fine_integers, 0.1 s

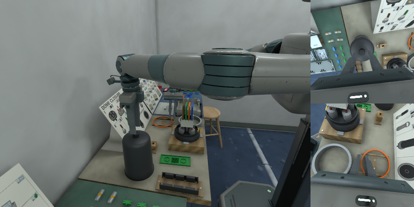R 640 -169 56, 0 54 -84, 100 0 0, 17. L 743 249 231, 0 0 -100, -1 -100 0, 46. Base. Camera 522 797 601, 21 -89 -41, -98 -21 -4
63978,-16870,5602,-18959,-18907,-5557,1745,74251,24934,23075,31407,-139,-8,4609,0,0,0

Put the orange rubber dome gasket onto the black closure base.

63989,-16926,4793,-18961,-18905,-5553,1745,74258,24942,23078,31406,-136,-10,4609,-15,-4,-2
